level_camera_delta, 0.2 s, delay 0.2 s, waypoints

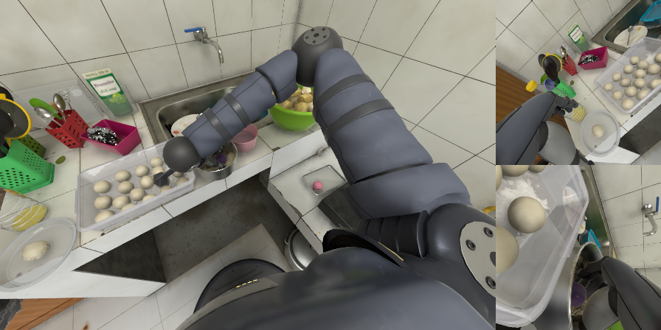R -87 421 351, 49 85 20, -39 0 92, 49, tips 15 15 124, 24 79 125, 6 79 125, -10 40 65, -21 39 60. L -431 214 29, 0 100 0, 41 0 -91, 96, tips 15 12 123, 21 -106 124, 4 -106 125, -13 -107 122, -28 -104 102. Head -24 52. Camera 637, 0 79 62, 100 0 0

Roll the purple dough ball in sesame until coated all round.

R499504500500500501499t500500500m500500500r500499499l500500499 L499500500500499500500 E501500
